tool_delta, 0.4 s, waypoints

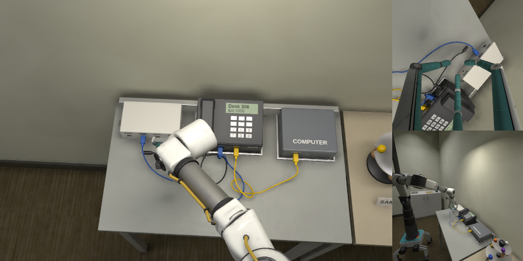R -92 1138 426, -28 93 25, -16 -30 94, 41, tips 0 -27 199, 23 13 199, -23 13 200. Base. Camera 1248, -1 92 40, 100 1 0

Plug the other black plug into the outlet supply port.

R518515543531498471499t500500500i500500500m500500500 B500500500
